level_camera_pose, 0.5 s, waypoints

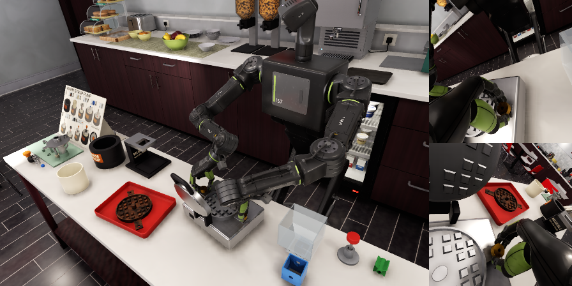R -103 741 825, 1 100 -1, -100 1 3, 20, tips 14 29 124, 24 65 125, 6 64 125, -10 43 56, -22 42 50. L 37 737 676, 1 100 0, -23 0 -97, 20, tips 14 -29 124, 24 -64 125, 6 -64 125, -10 -42 56, -22 -42 51. Base. Camera 1626, -4 54 84, 100 8 0
R474685456501600499400501503020t500500500i500500500m500500500r500500500l500500500 L509684419501600500477500403020t500500500i500500500m500500500r500500500l500500500 B500500500

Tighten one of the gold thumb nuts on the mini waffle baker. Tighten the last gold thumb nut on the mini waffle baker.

R474684456501600499442500419028t499496500i500503500m500504500r500499500l501499500 L510683419502600499567498426030t501506500i499494500m500495500r500501500l501501501
